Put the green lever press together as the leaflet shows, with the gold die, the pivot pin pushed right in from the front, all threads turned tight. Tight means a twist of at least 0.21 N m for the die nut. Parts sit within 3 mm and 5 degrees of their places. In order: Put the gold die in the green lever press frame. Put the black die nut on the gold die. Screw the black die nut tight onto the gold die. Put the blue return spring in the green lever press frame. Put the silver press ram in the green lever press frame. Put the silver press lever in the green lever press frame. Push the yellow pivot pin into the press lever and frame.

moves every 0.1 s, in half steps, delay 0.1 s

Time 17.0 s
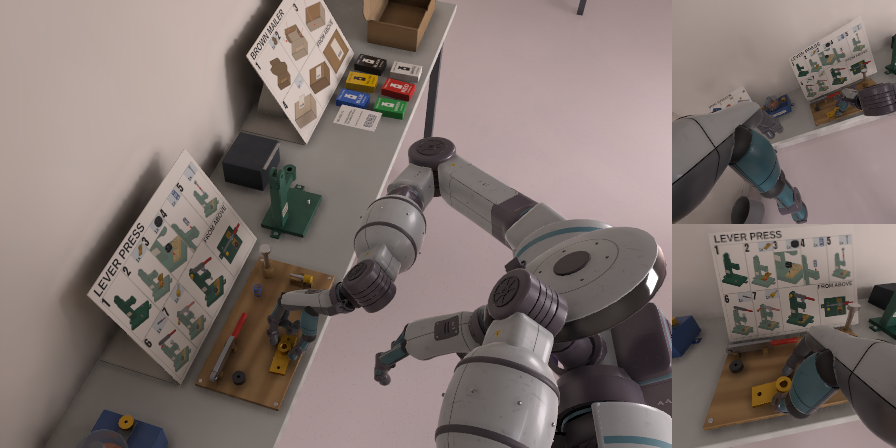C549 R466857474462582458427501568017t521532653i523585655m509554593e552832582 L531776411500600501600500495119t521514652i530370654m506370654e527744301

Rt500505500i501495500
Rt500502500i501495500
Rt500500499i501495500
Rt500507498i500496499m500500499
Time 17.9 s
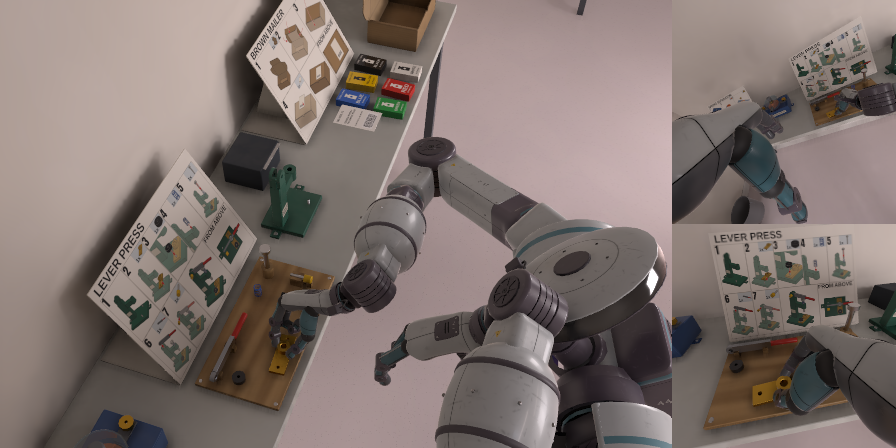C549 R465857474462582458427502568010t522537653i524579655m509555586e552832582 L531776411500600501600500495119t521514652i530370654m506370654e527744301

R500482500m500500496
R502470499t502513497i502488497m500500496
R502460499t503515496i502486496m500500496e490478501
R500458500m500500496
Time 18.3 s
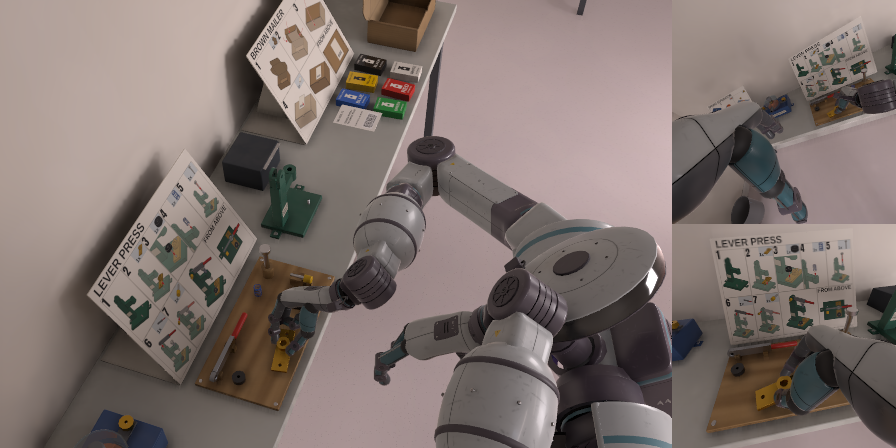C549 R466851474462582458427501568009t521537653i524579655m509555581e551830582 L531776411500600501600500495119t521514652i530370654m506370654e527744301

R498470501m500501497
R500488500
hold
hold
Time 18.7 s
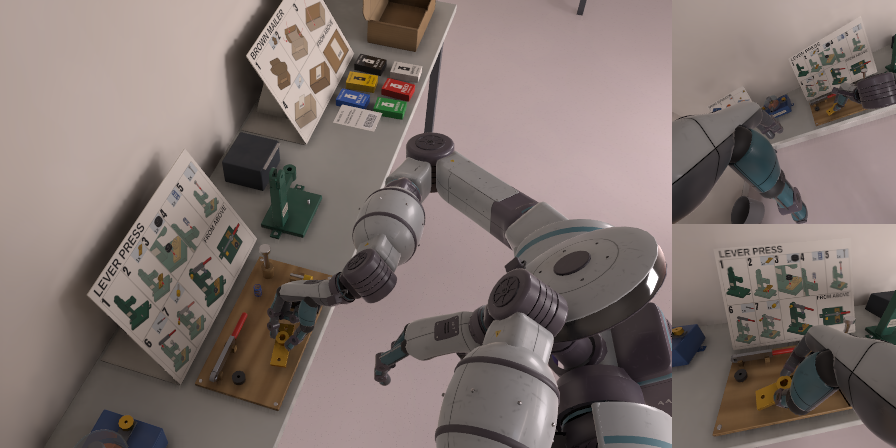C549 R465848474462582458427501568010t521537653i524579655m509556579e550828582 L531776411500600501600500495119t521514652i530370654m506370654e527744301

R506486519
R511474540
R519468571
R524472591498498501500e604444558
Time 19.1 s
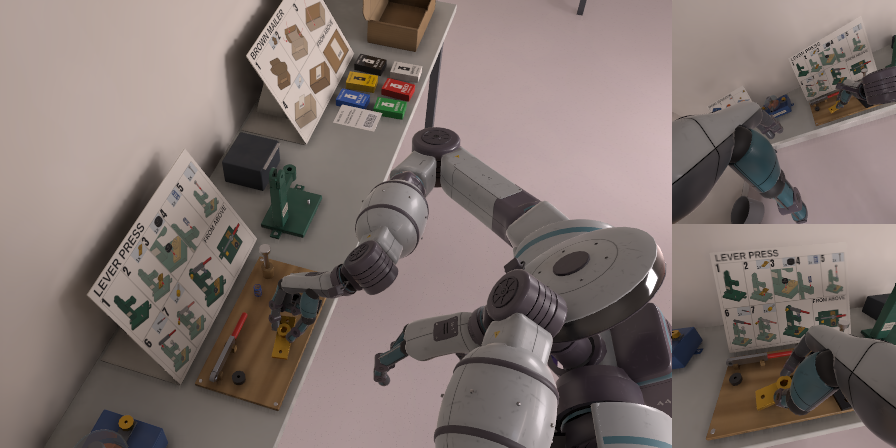C549 R468844484462582458427501568010t521537653i524579655m509556579e557824587 L531776411500600501600500495119t521514652i530370654m506370654e527744301

R527482604498490501500
R529490607499482498500
R534498609499472498500
R535500607497468500500
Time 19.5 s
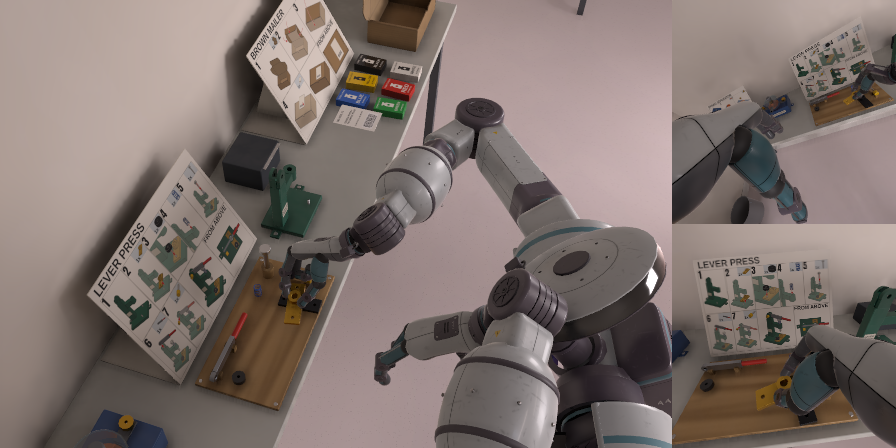C549 R473843502468583454419502559010t521537653i524579655m509556579e587810599 L531776411500600501600500495119t521514652i530370654m506370654e527744301

R535500607497464500500
R534500603497464500500
R530500598497462500500
R528502593497464500500
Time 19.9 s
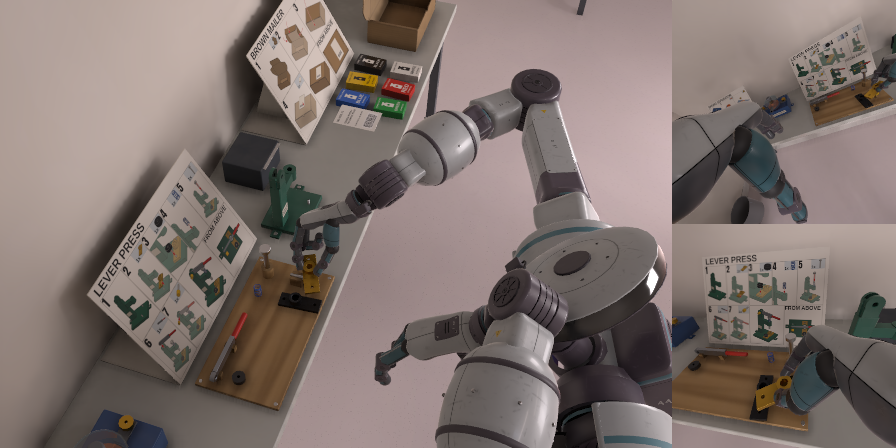C549 R481843522481582447407503537010t521537653i524579655m509556579e614794601 L532776411500600501600500495119t521514652i530370654m506370654e527744301

R524502588497464500500e557466493
R521500585499464498500e541484496
R518500585499464498500
R517502589499462498500
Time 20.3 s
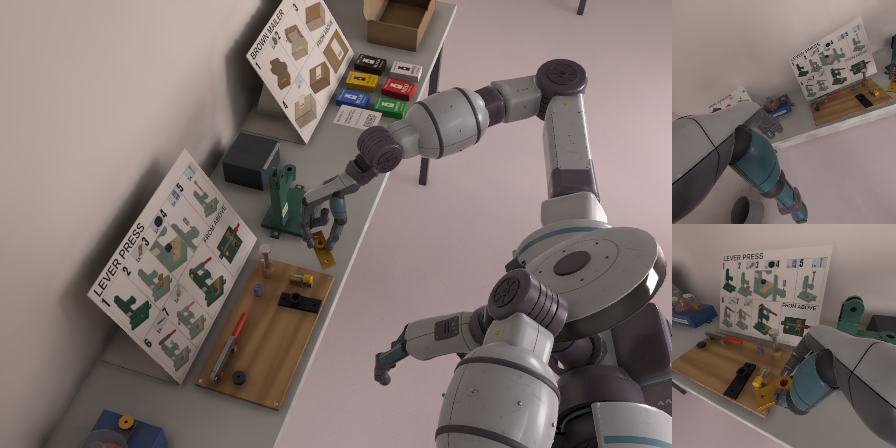C549 R486843539496582443401504513010t521537653i524579655m509556579e624789600 L531776411500600501600500495119t521514652i530370654m506370654e527744301

R516504592499458498500
R516504600497454497500t504514496
R513504616497448497500
R504506626499446498500
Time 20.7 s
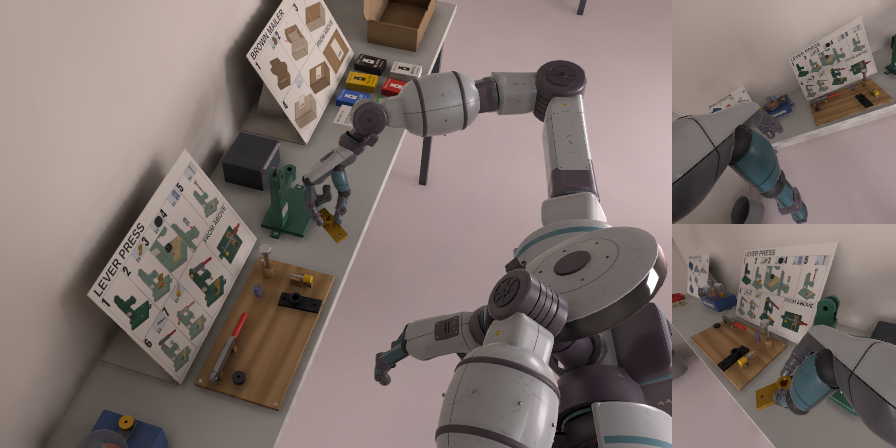C549 R490844560514582444402505482010t522537653i524579655m509556579e620792601 L532776411500600501600500495119t521514652i530370654m506370654e527744301

R494510630500448497500
R483512624500452497500
R474512610502458496500
R465512591502466496500
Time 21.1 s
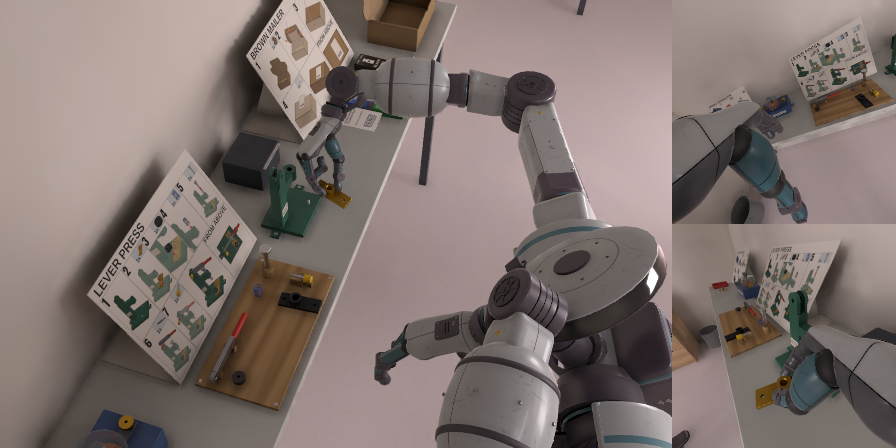C549 R488846588532582452414504449010t523537653i524579655m509556579e601802601 L531776411500600501600500495119t521514652i530370654m506370654e527744301

R455512571502474496500e379542483
R450510552502480496500e385530478
R444508533503486497500
R442508516503492497500
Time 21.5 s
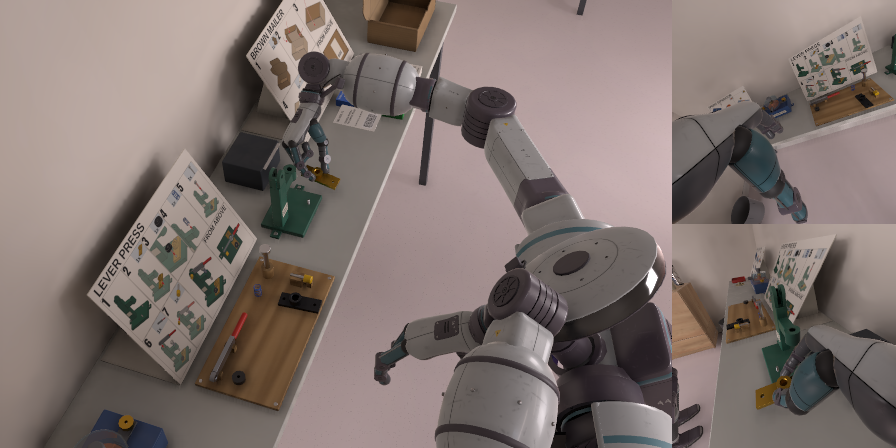C549 R479848598538581456420505440010t523537653i524579655m509556579e579809597 L531776411500600501600500495119t521514652i530370654m506370654e527744301

R440506502
R444502488
R449502472
R463502458
